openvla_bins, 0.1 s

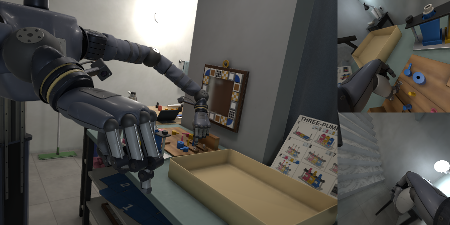R -31 87 330, 27 96 2, 84 -22 -49, 0, tips 21 44 80, 18 47 124, 6 44 75, -10 40 66, -22 39 60. L 125 133 1279, -12 97 22, -5 -23 97, 12, tips 15 -28 124, 15 -66 125, 6 -44 74, -10 -40 67, -21 -39 59. Base. Camera 456, 12 -97 -22

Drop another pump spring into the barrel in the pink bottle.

128 128 128 128 128 128 0 128 128 128 128 128 128 128 128 128 128 128 128 128 128 128 128 134 130 128 128 128 33 128 128 128 128 128 128 128 128 128 128 128 128 128 128 128 128 128 128
